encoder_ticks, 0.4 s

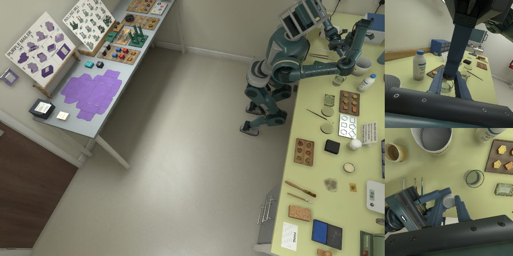R joints 110 -1 -82 78 -72 101 -117, 401 85 1003, 1 0 -100, 32 -95 0, 27. L joints 87 75 -99 135 -137 -6 -142, 401 86 976, 43 -90 -6, -90 -43 0, 24. Torso joints 265. Base. Camera -112 -1313 2184, -22 42 -88, 94 32 -8
3300,2036,1112,2934,1225,3195,721,27,3037,2898,922,3584,490,1981,429,24,265,0,0,2048

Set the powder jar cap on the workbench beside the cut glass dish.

3275,2030,1146,2930,1195,3224,342,0,3040,2898,919,3584,487,1982,429,0,265,0,0,2048
